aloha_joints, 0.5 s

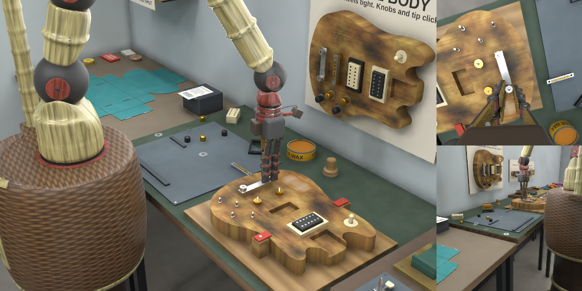R joints 20 15 39 97 0 30 164, 507 -171 917, 0 0 -100, 8 100 0, 16. Torso joints 288. Base. Camera -166 -1270 1695, 38 79 -47, 90 -44 -2
[0.350, 0.253, 0.681, 1.686, 0.008, 0.519, 2.861, 0.12, 0.288, 0.000, 0.000, 0.000]

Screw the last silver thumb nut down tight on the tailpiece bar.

[0.351, 0.256, 0.681, 1.682, 0.003, 0.523, 2.101, 0.21, 0.288, 0.000, 0.000, 0.000]
